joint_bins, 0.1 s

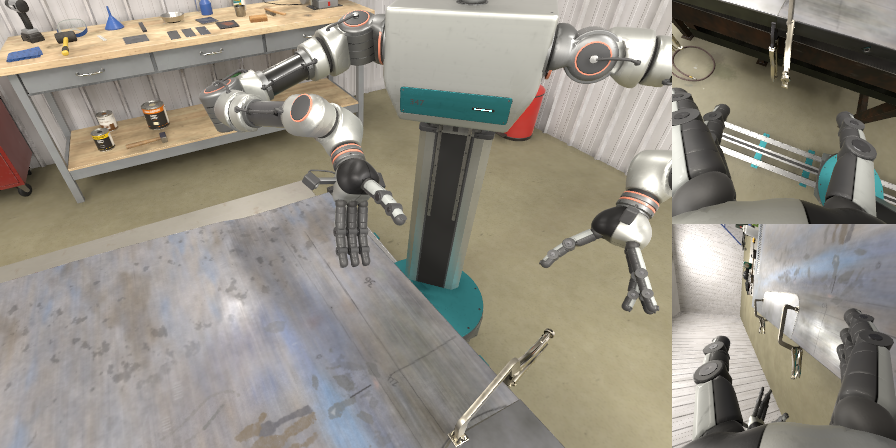R joints 70 42 -68 116 -141 50 24, 620 -45 1065, 74 54 -40, -9 -51 -85, 126, tips 0 -75 145, 23 74 147, 0 74 147, -23 74 147. L joints 9 89 -27 131 -127 33 -58, 465 319 938, 67 -33 -67, -44 -90 0, 126, tips 0 73 145, 23 -100 131, 0 -72 147, -23 -100 131. Torso joints 698. Base. Camera 1096 94 1508, -71 -30 -64, -37 93 -4

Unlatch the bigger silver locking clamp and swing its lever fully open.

130 120 121 116 134 112 118 255 128 128 128 128 128 128 128 128 128 128 128 128 129 121 128 125 126 132 124 215 128 128 128 128 128 128 128 129 128 128 128 128 128 128 128 128
